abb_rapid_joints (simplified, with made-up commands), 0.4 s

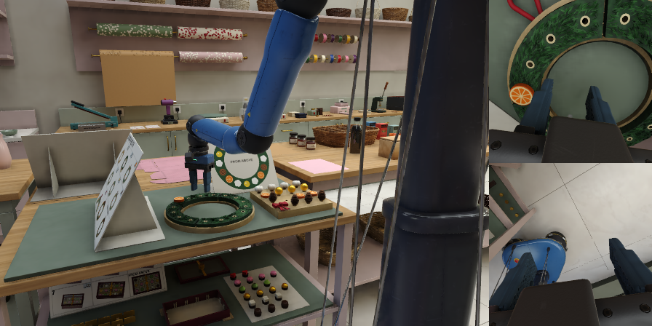R joints 23 29 84 0 -113 -23, 554 -415 210, 0 0 -100, 0 -100 0, 94. L joints 32 20 76 0 -97 -61, 487 467 93, -1 0 -100, -50 -87 1, 44. Torso joints 831. Base. Camera -683 404 466, 97 -8 -24, -9 -100 -1
T_ROB_R: MoveAbsJ [22.7,28.8,84.0,0.0,-112.8,-22.7], v10, fine, tool0;
T_ROB_R: g_MoveTo 94.0;
T_ROB_L: MoveAbsJ [31.6,20.4,75.9,-0.2,-96.8,-61.5], v10, fine, tool0;
T_ROB_L: g_MoveTo 43.8;
Set_torso [830.7];
Set_base [0.0,0.0,0.0];

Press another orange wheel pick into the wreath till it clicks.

T_ROB_R: MoveAbsJ [22.8,28.8,84.0,0.0,-112.8,-22.8], v10, fine, tool0;
T_ROB_L: MoveAbsJ [20.2,13.1,87.6,0.6,-101.9,-49.9], v300, fine, tool0;
